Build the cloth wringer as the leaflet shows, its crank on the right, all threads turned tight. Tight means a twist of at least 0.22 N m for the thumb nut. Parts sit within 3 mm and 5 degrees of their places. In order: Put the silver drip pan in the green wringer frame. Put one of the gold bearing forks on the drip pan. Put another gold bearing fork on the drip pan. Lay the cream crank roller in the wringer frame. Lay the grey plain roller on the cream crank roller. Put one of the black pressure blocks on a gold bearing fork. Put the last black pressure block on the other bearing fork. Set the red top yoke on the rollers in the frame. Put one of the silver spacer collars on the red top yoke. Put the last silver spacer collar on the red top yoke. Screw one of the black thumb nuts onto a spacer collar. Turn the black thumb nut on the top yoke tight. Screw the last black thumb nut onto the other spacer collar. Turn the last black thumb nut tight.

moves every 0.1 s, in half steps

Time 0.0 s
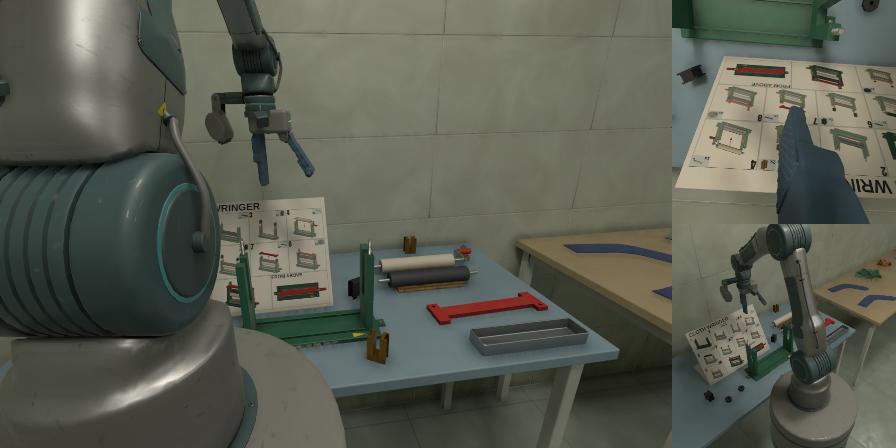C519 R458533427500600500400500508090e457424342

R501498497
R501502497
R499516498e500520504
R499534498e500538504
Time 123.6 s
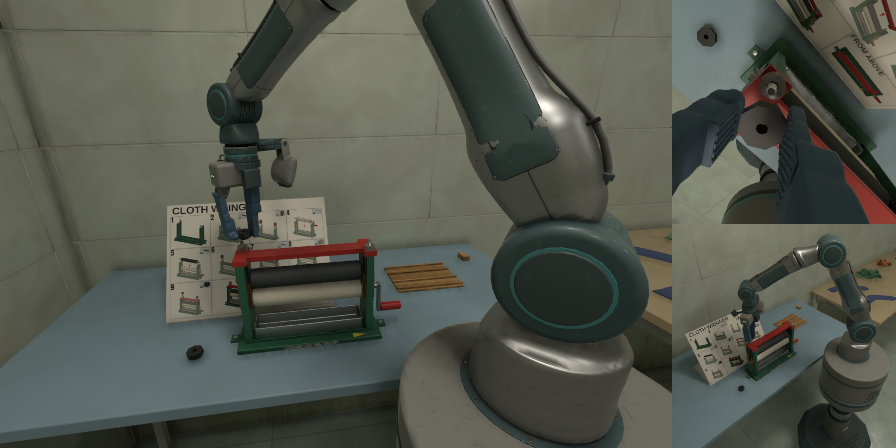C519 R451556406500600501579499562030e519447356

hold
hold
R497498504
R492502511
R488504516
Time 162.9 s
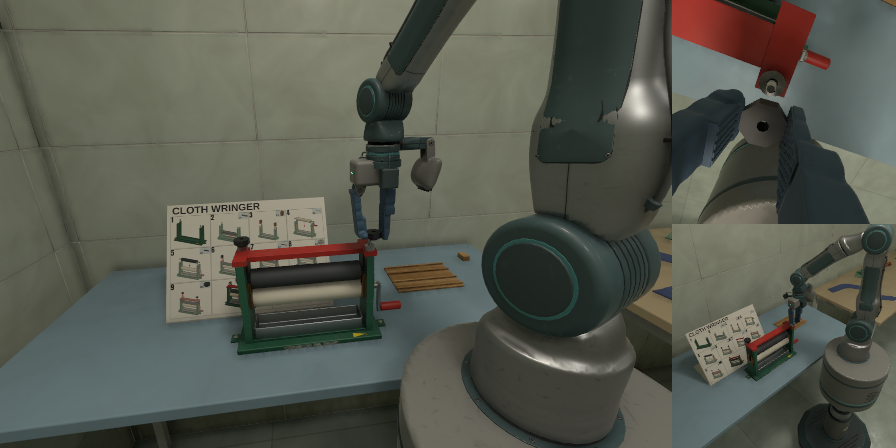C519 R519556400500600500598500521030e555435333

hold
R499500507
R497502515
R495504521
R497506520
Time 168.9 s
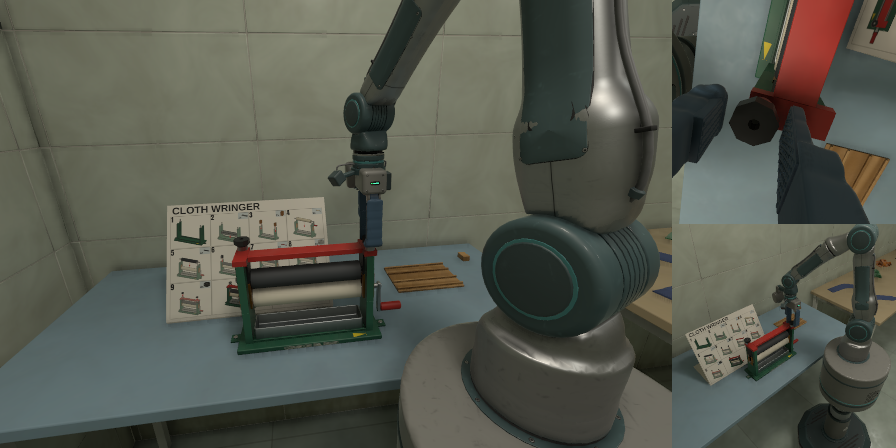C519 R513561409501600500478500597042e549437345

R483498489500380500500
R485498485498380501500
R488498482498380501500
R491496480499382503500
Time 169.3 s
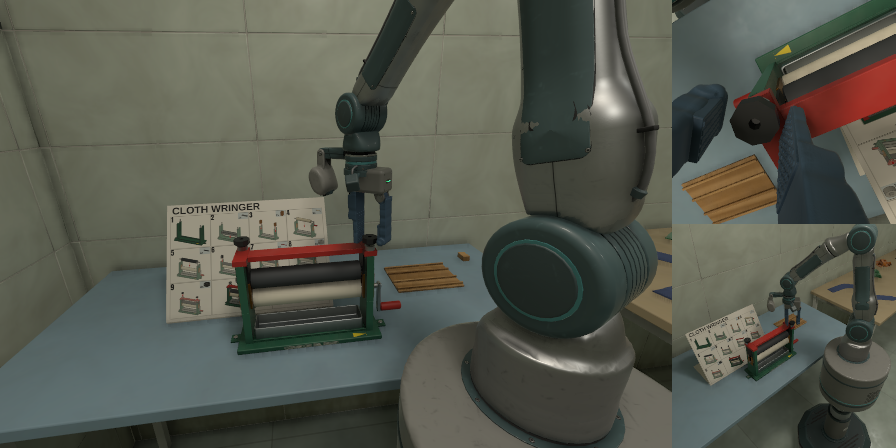C519 R510561407501600500417501556042e548437344

R498496479499382503500
R501498477500380500500
R506498477500380500500
R508498477498382501500
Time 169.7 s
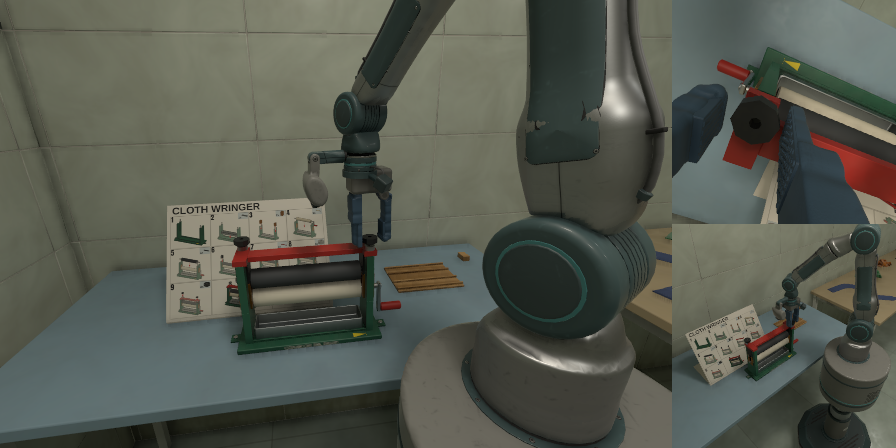C519 R509561403501600501403501475042e549436341

R515498481498382501500
R518498483498380501500
R520496487500380500500
R520498491500380500500
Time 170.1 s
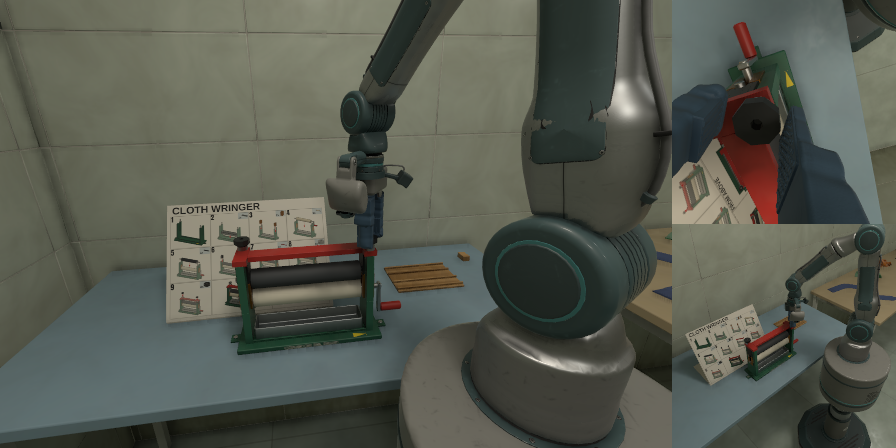C519 R512561400500600500465500406042e551436338

R520498496500382500500
R521498500500382500500
R522498504500380500500
R520498508500380500500
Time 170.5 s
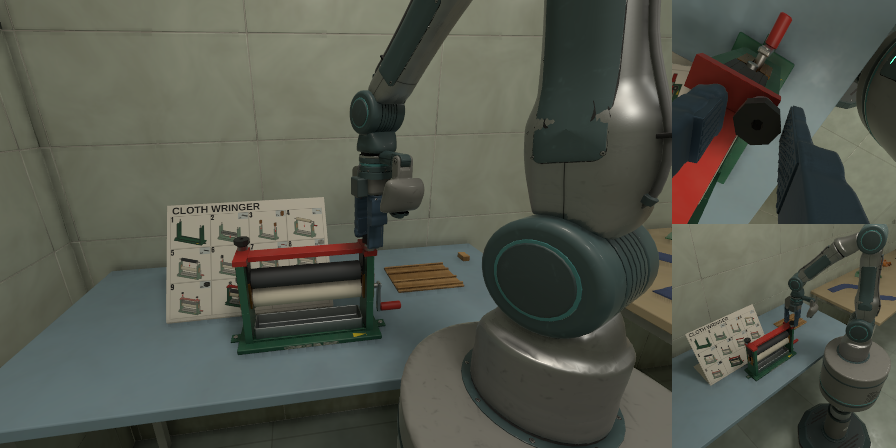C519 R515561400500600500537500407042e553435337

R517498511500380500500
R515498515500380500500
R508498514502396499500
R499498512502426499500
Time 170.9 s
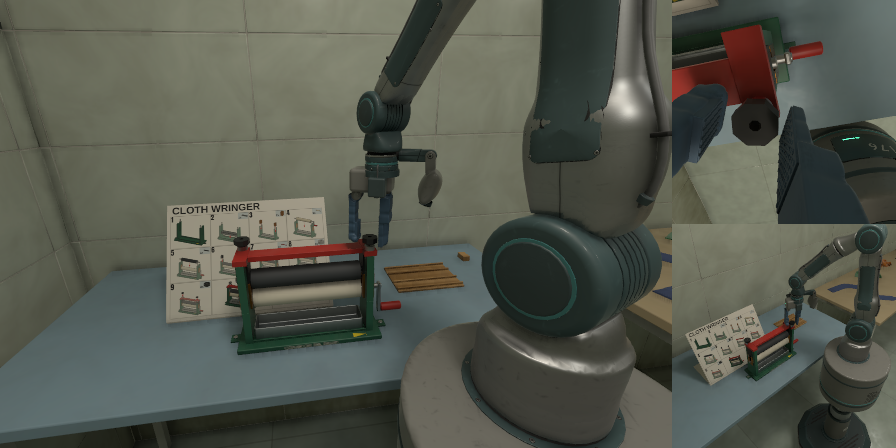C519 R519561403500600500597500474042e553436339

R494496506502456499482
hold
R501498497500496500500
hold
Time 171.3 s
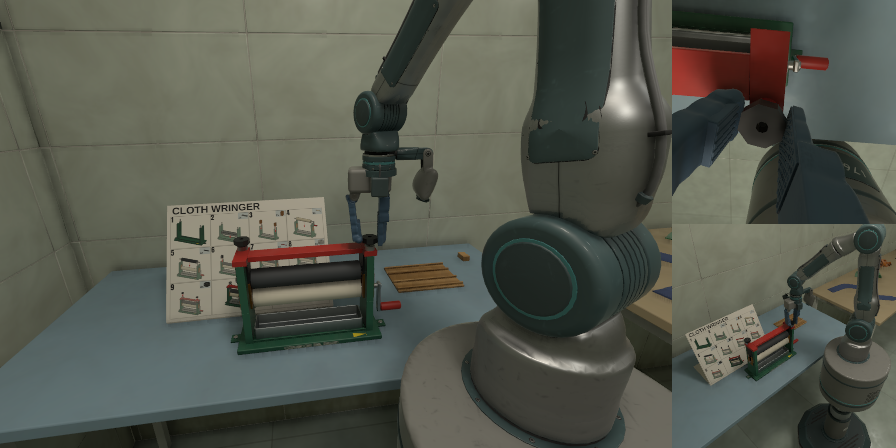C519 R518561404500600500600500494031e552436340

hold
R501498497500500500492
R502498495500520500500
R500498491500552500500
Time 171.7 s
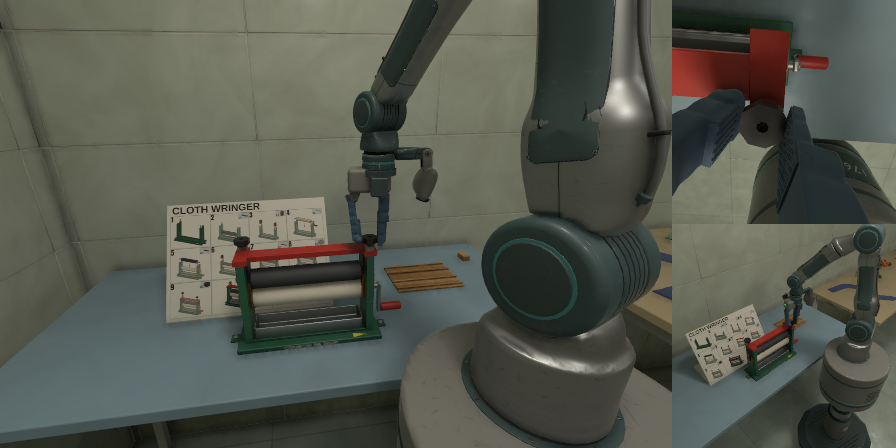C519 R518561404501600500600499493030e552436340

R498498488500584500500
R494498485500604500500
R492498484500614500500
R489498488500618500500
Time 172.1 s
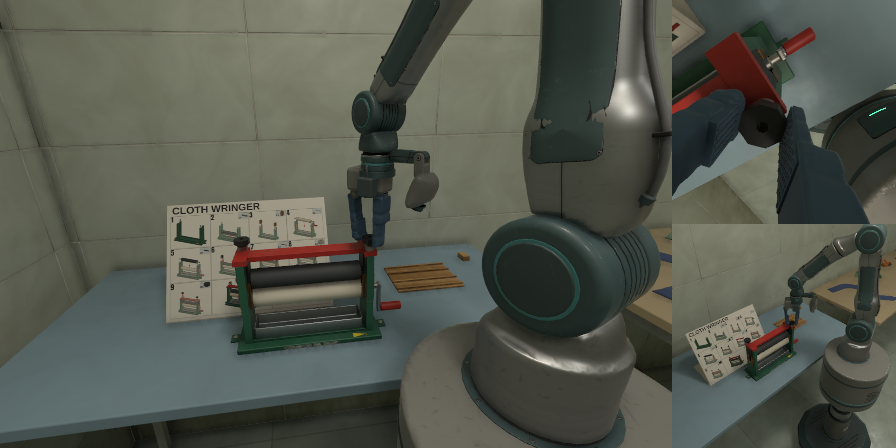C519 R517561401501600500570500428030e552435338

R485498490500618500500
R486498494500618500500
R485498497500616500500
R485498501500616500500
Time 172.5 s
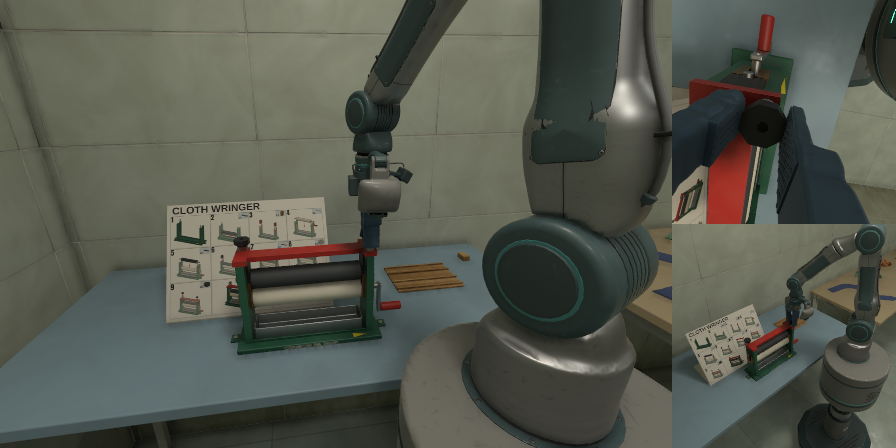C519 R514561400501600500504500400030e552436339

R484498504500618500500
R486500508502618499500
R488498511503616501500
R491498514503616501500
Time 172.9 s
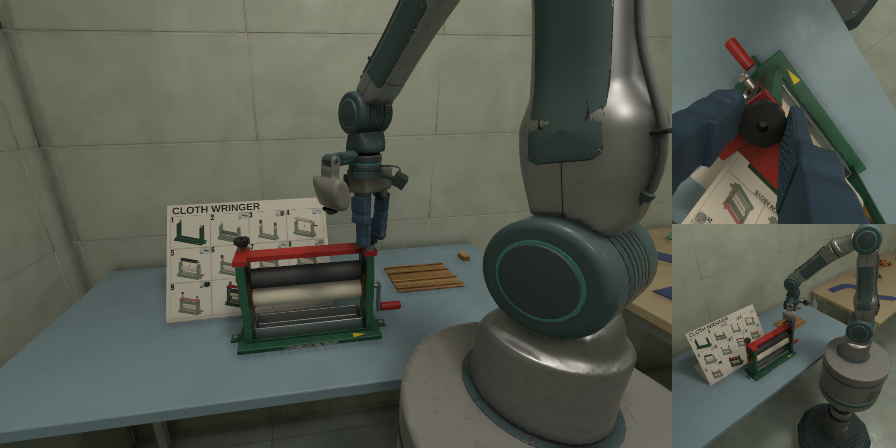C519 R511561402501600499422500438030e550436341

R494498514503618501500
R498498517503618501500
R500500518502616499500
R504500516502616499500
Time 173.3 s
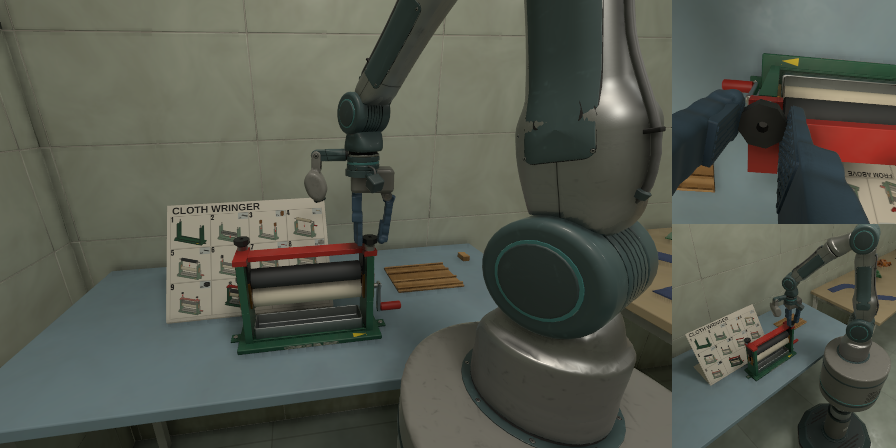C519 R510561405500600499401500517030e549436343

R508498516504618498500
R512498514504618498500
R515500510501616497500
R516500509501616497500
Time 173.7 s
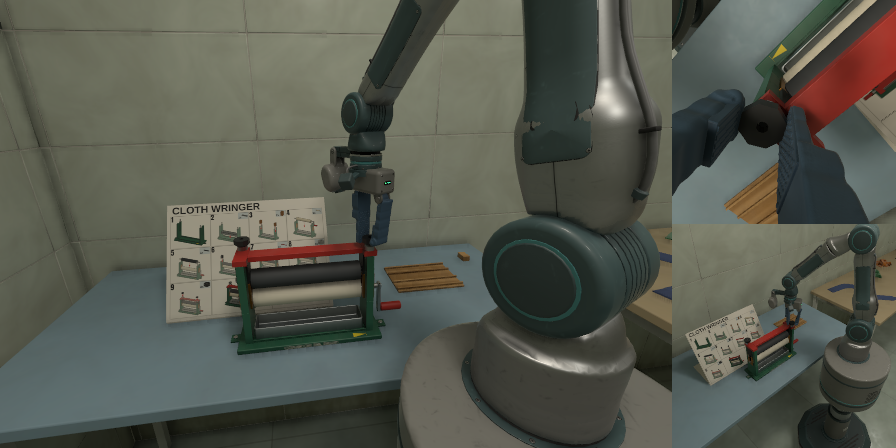C519 R512561407499600499446500584030e549437344

R519498506501618497500
R519498501501618497500
R519498497501616497500
R518498495501616497500
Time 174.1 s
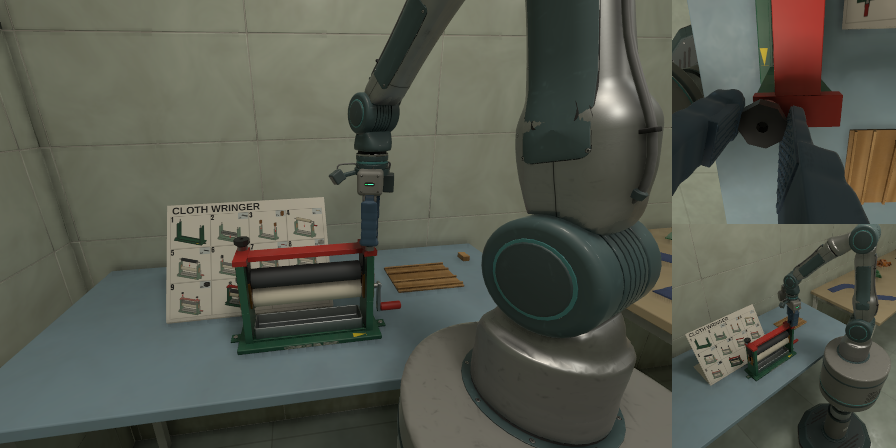C519 R515561408499600500527500596030e550436343

R516498492499602498500
R511498492499576498500
R508498494499544498500
R505498497499518498500
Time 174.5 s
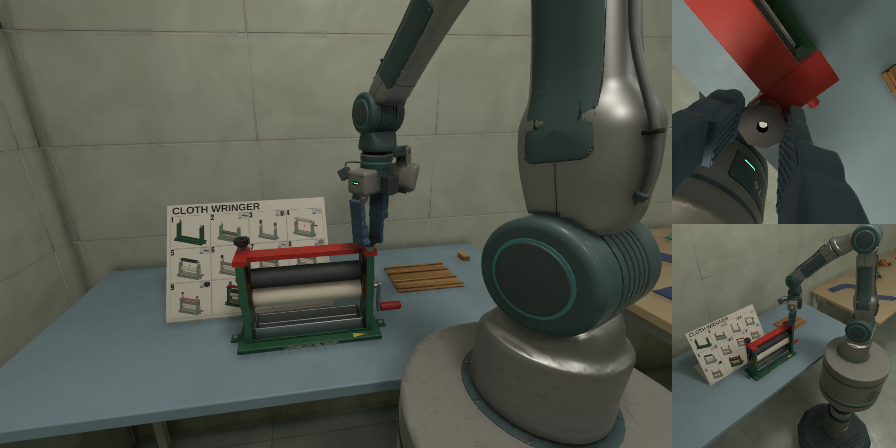C519 R517561407499600501574500567030e551436342

hold
hold
R504498498499500498512
hold
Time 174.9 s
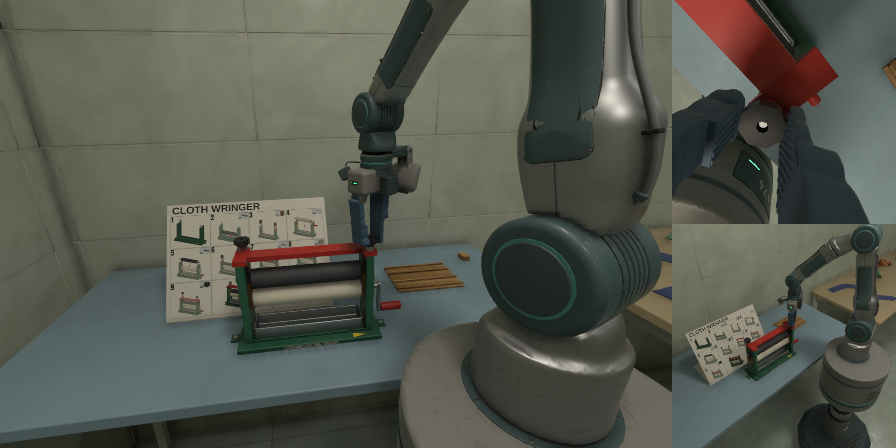C519 R517561407500600500576500565033e551436342

hold
hold
R501498497500494500500
R502498504500474500500
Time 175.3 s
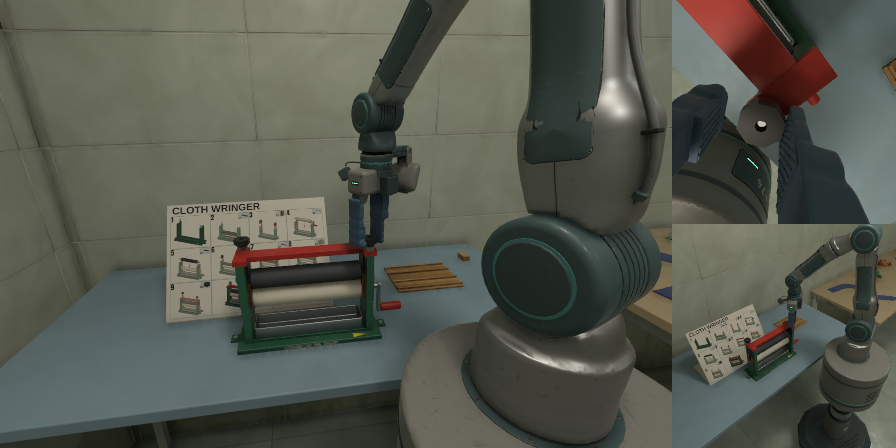C519 R517561407501600500573500568042e551436342

R500498509500448500500
R495498512500416500500
R486498508501394502500
R481498503501382502500
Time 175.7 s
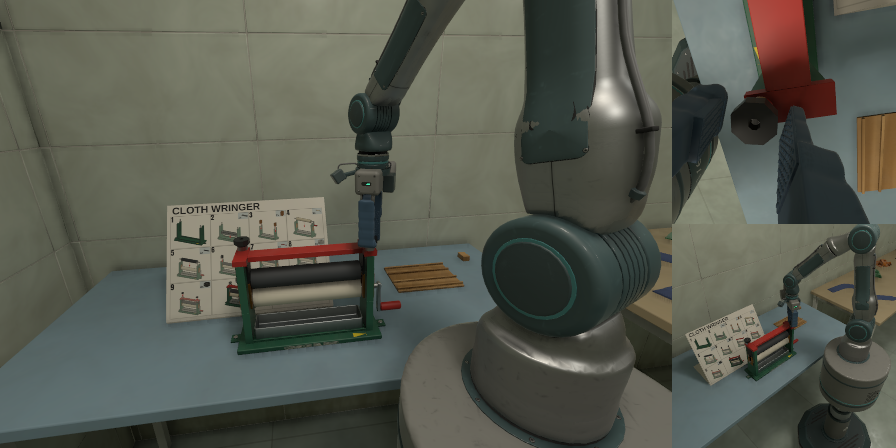C519 R515561409500600500520500598042e550437344

R481498499500380500500
R481498494500380500500
R482498492498382501500
R484498488499382503500
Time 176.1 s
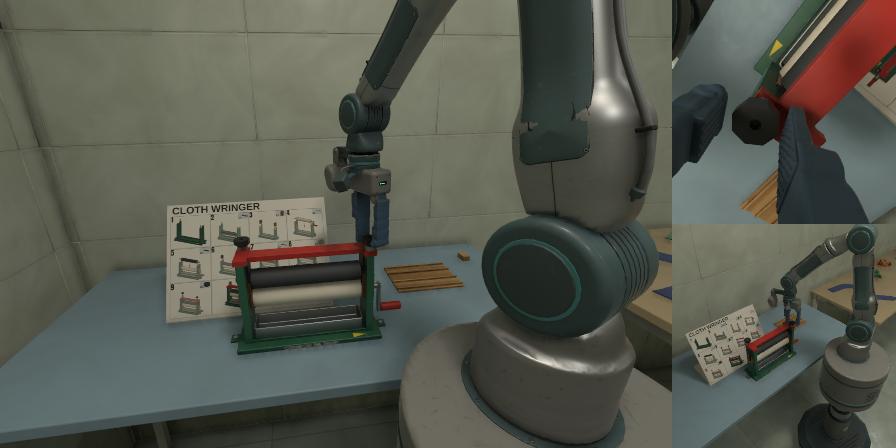C519 R511561408501600500439501580042e548437345

R487498484499382503500
R490496481501380502500
R493496479500380500500
R498498476498380501500
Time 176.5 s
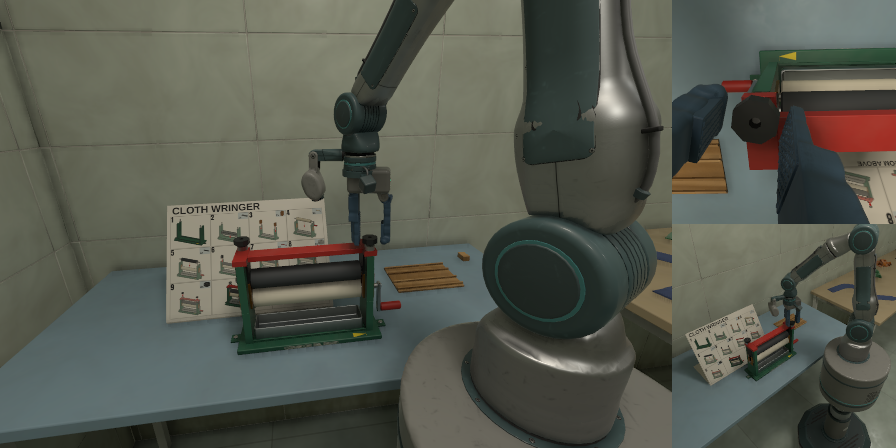C519 R509561405501600501401501517042e548437343

R503498476498382501500
R508498477498382501500
R512498480500380500500
R516498483500380500500
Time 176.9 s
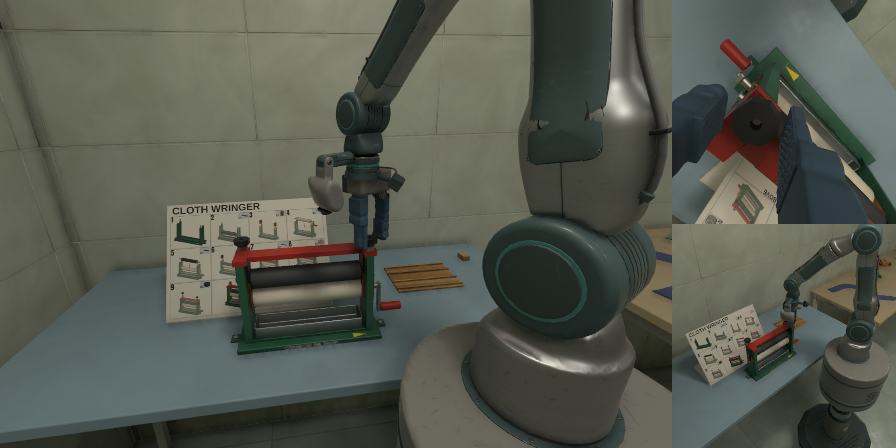C519 R510561401501600500429501429042e550436341

R518496486500382500500
R521498489498382501500
R521498493498380501500
R521498498500380500500
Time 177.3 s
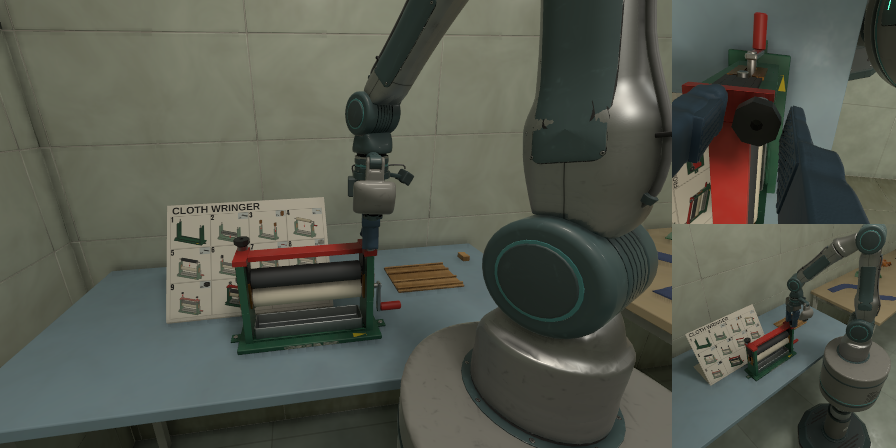C519 R514561399500600500507500400042e552435338

R522498502500380500500
R522498507500380500500
R519498510500382500500
R516498512502382499500
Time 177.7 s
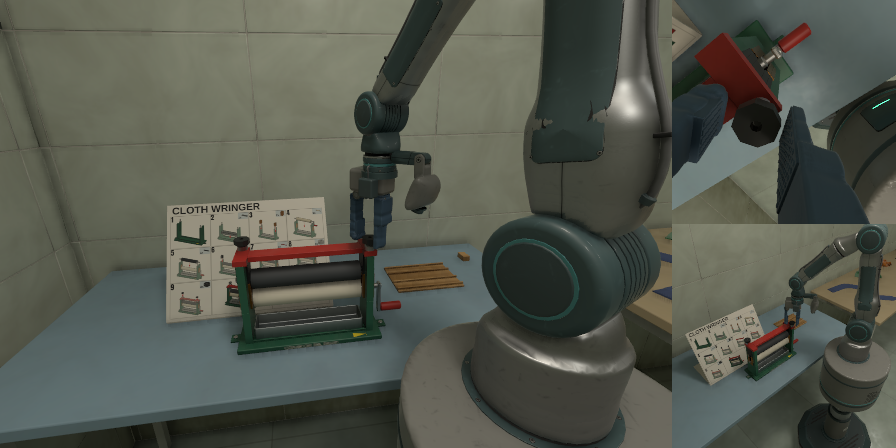C519 R518561401500600500579500439042e553435338

R510498515502386499500
R502498512500410500500
R496498509500440500482
R496496505502470499500
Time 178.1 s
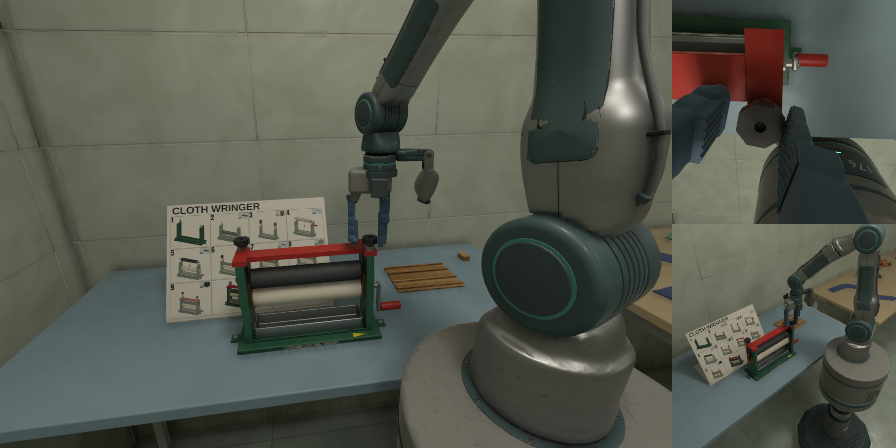C519 R518561404500600500599500489041e552436340

R500496500502488499500
hold
R503498496500506500500
R501498493500536500492
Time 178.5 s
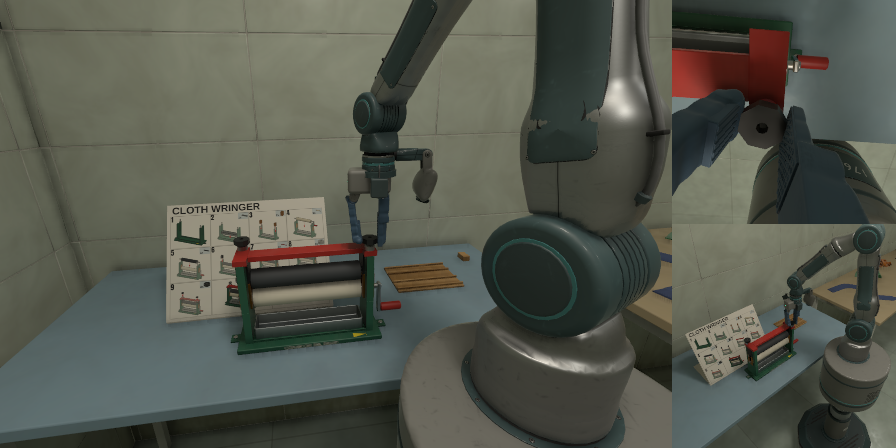C519 R518561404501600500600499493030e552436340

R500498487500570500500
R496498484500598500500
R493498483500610500500
R490498485500616500500
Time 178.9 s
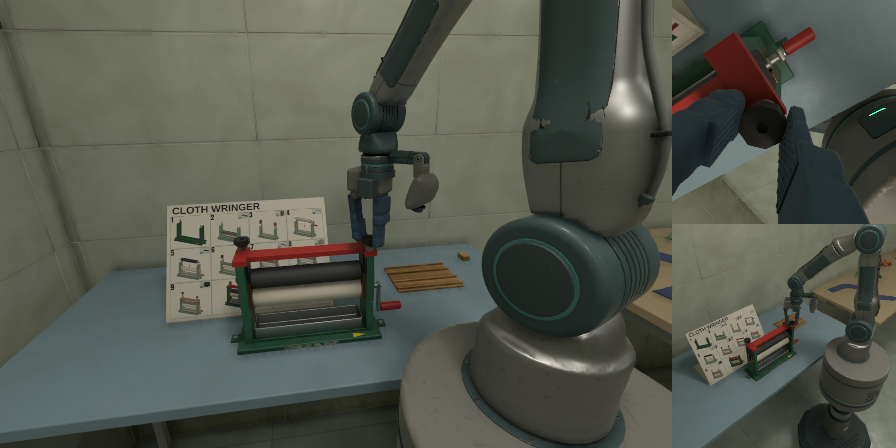C519 R517561401501600500570499428030e552436339

R487498489500618500500
R486498491500618500500
R484498495502616499500
R484498500502616499500
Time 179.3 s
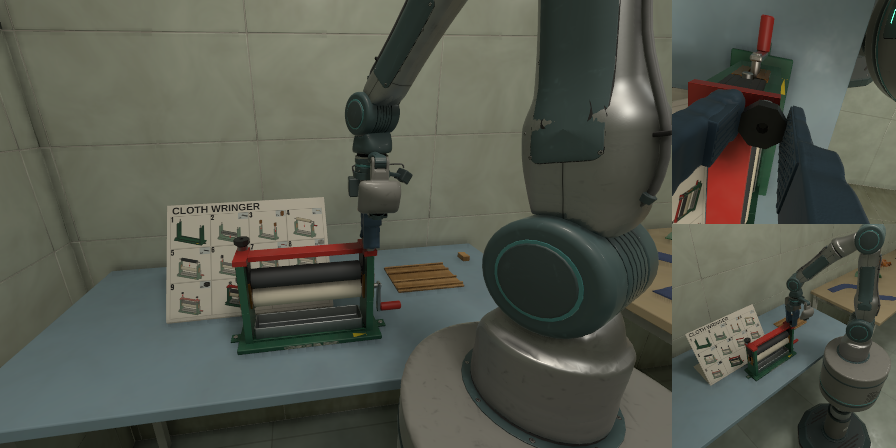C519 R514561400501600500493500400030e551436339

R483498502501618502500
R485498506501618502500
R487498509503616501500
R489498513503616501500
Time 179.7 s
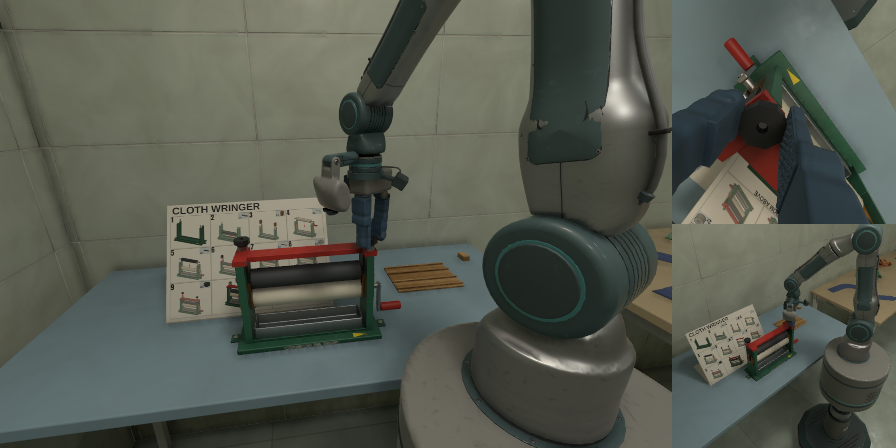C519 R511561401501600499428500430030e550436341

R492498515503618501500
R495498516502618499500
R500498516502616499500
R502498517504616498500
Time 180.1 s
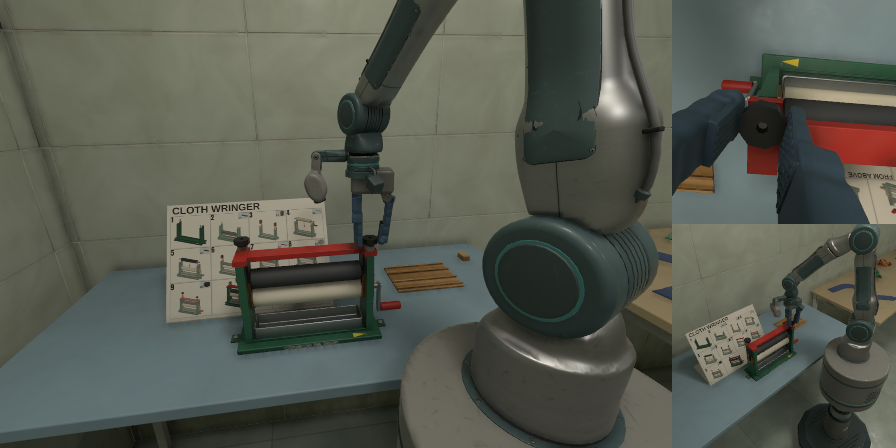C519 R510561405500600499401500517030e549436343

R507498517504618498500
R510498515504618498500
R514498513502616499500
R516498509501616497500
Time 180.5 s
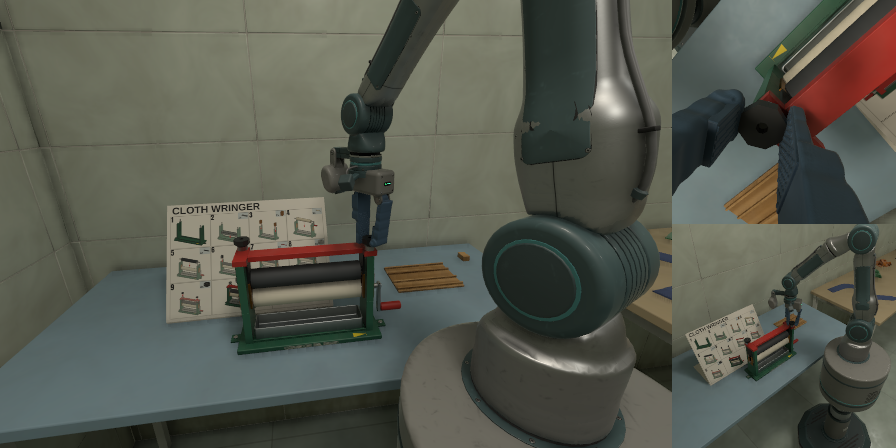C519 R512561407500600500446500584030e549437344

R517498507501618497500
R520498503501618497500
R520498499501616497500
R519498497501616497500
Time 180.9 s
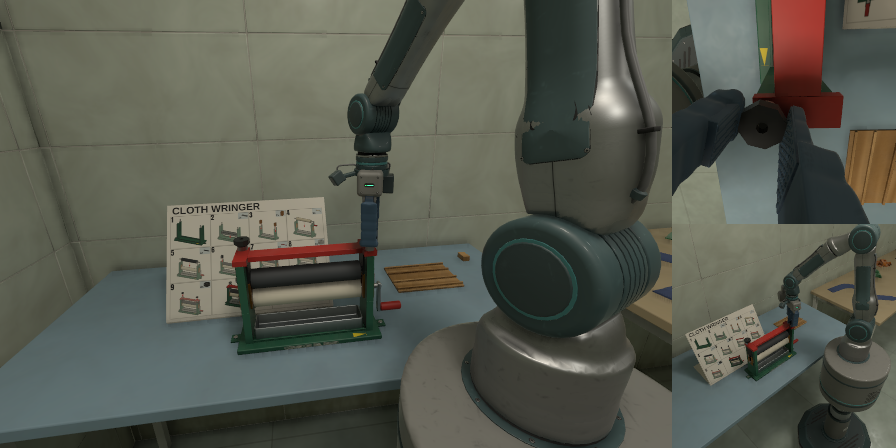C519 R515561408499600500527500596030e550436344

R517498493501612497500
R514498492499590498500
R510498493499560498500
R506498494499530498500
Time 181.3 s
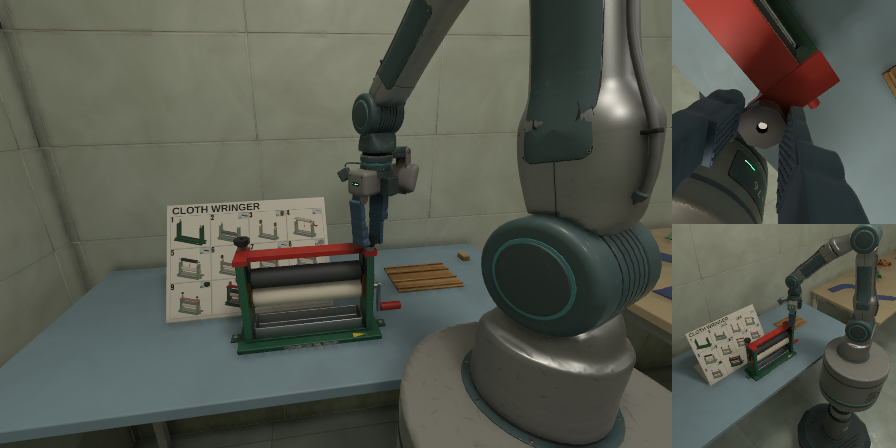C519 R517561407500600500574500567030e551436342

hold
hold
R504498498
R504498498499500498512
hold
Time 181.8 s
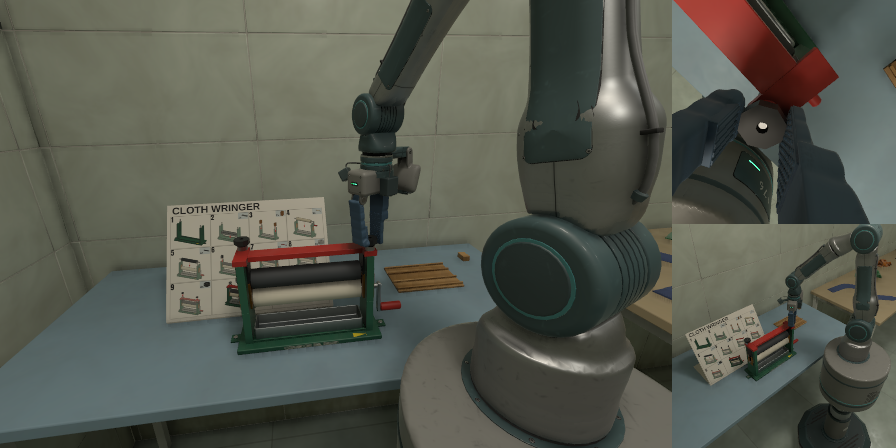C519 R517561407500600500575500566030e551436342

hold
hold
R501498497500494500500
R502498504500474500500
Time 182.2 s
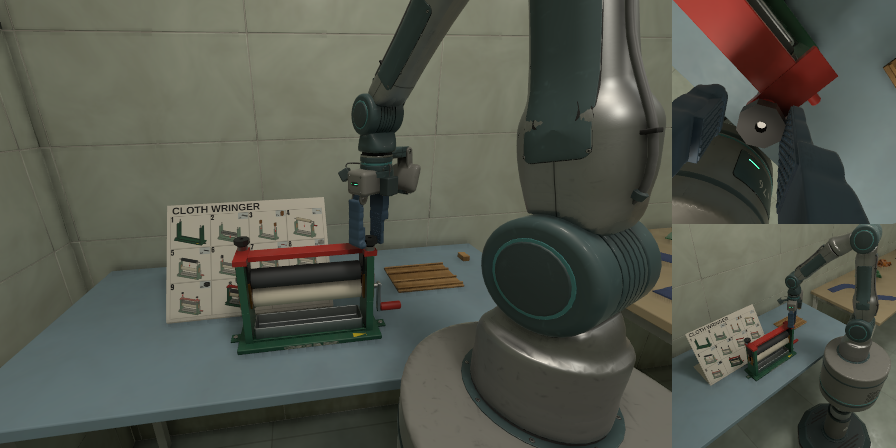C519 R517561407500600500575500566042e550436343

R500498509500448500500
R495498512501416502500
R486496508501394502500
R481496503501384502500
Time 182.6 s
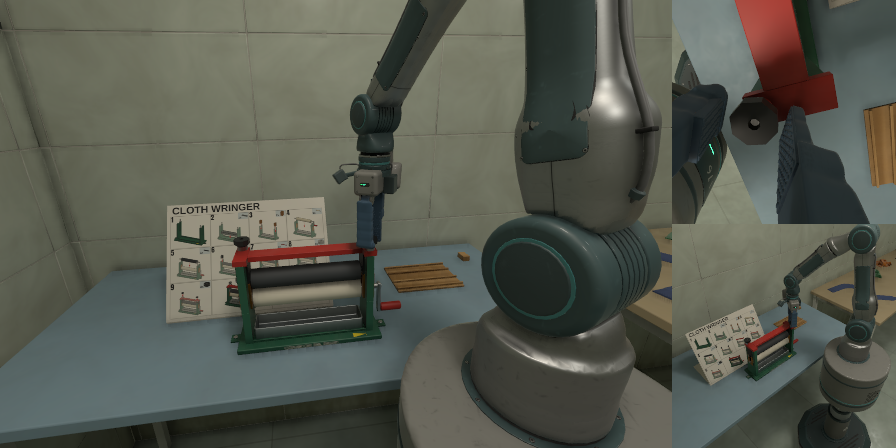C519 R516561409500600500540500592042e550437345

R479498500500380500500
R482498496500380500500
R482498492500380500500
R484498486501382502500
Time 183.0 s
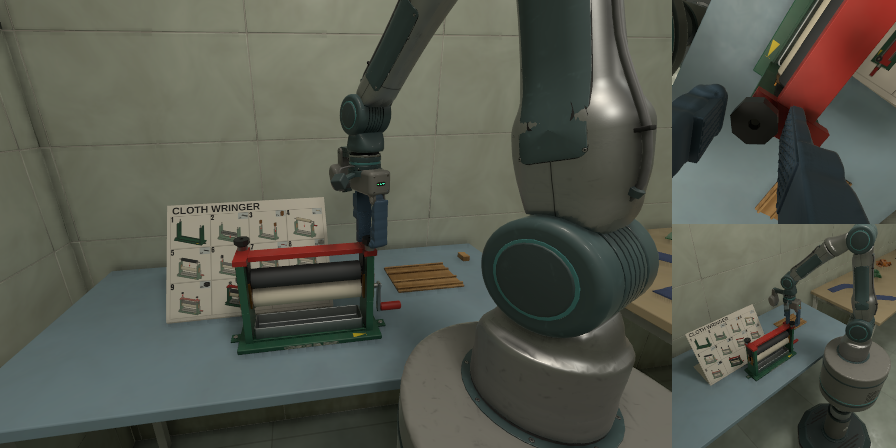C519 R512561409501600500457500591042e548437345

R486498482499382503500
R491498480498380501500
R496498480498380501500
R499498478498382501500
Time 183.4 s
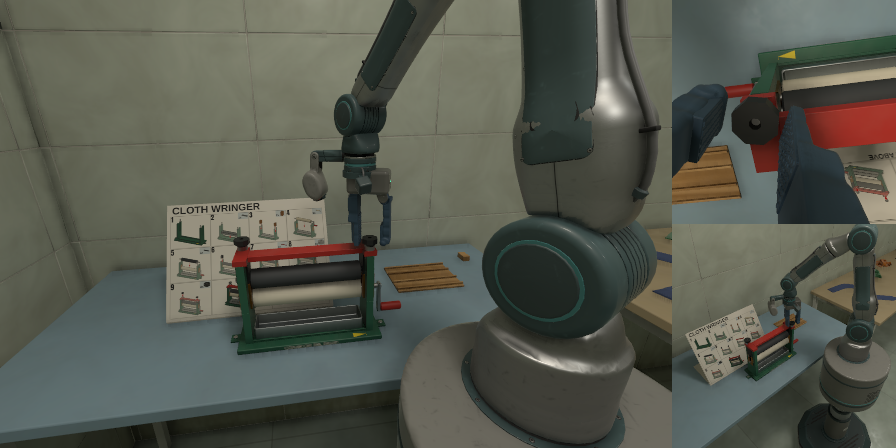C519 R509561405501600500401501517042e548437344

R503496476498382501500
R507496478501380502500
R512498480501380502500
R516498483500382500500
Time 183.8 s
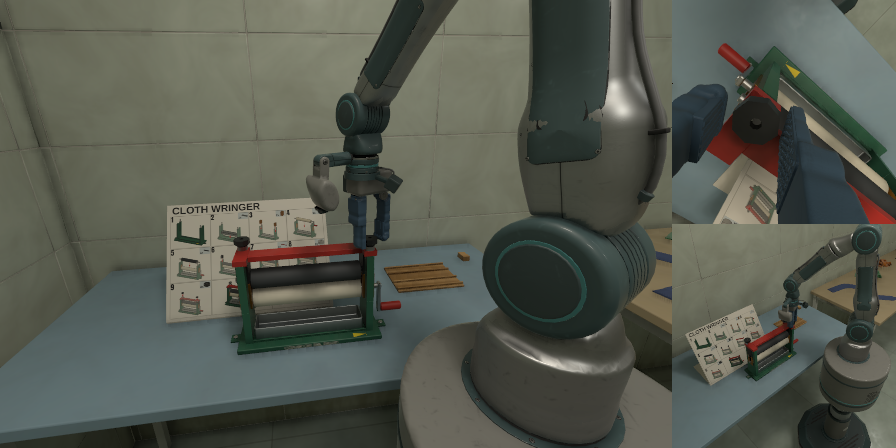C519 R509561402500600501416500446042e550436341

R518498486500382500500
R521498489497380499500
R523498492497380499500
R521496498500380500500
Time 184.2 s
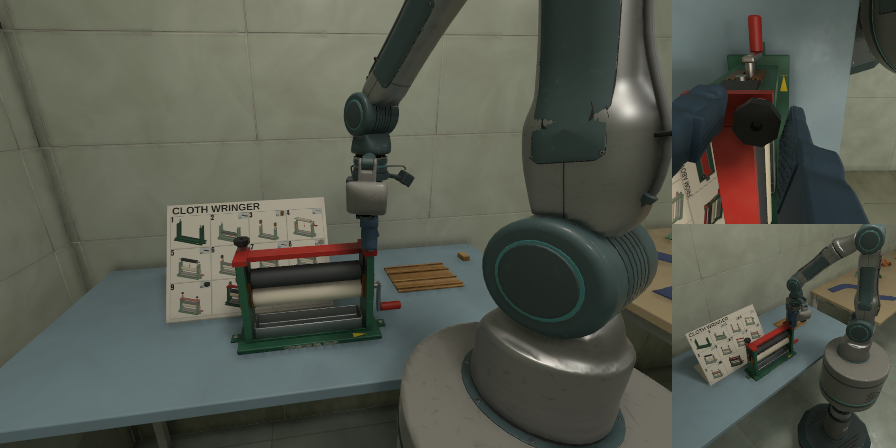C519 R513561399500600500485500401042e552436338

R522496502500380500500
R521498505500382500500
R518500508500382500500
R516498512500380500500
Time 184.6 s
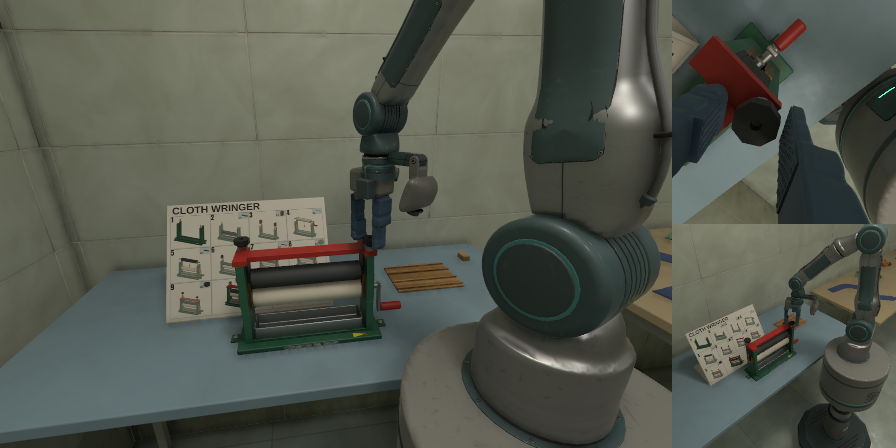C519 R517561401500600500572500431042e553435338

R510498515500384500500
R503498514502410499500
R497498511502440499482
R495496503500470500500
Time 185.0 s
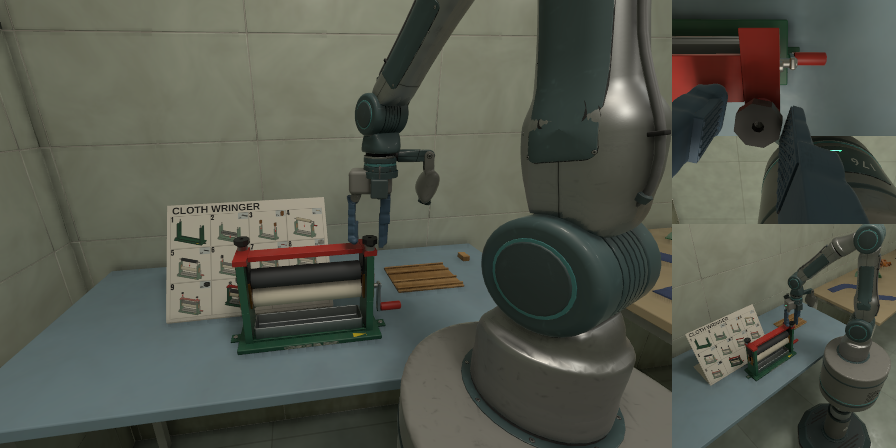C519 R518561403501600500599499485042e552436340

hold
hold
R503498496501506502500
R501498493501536502492
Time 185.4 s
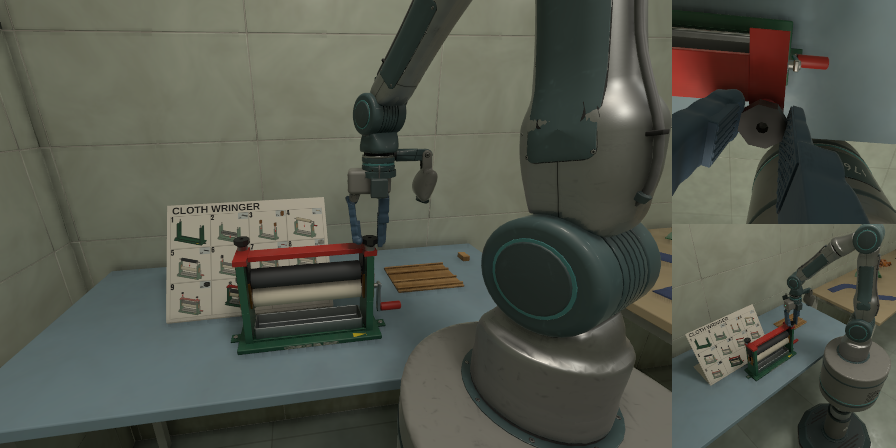C519 R518561404501600500600499493030e552436340

R501498488502570499500
R497498486502598499500
R494498485500610500500
R490498485501616502500
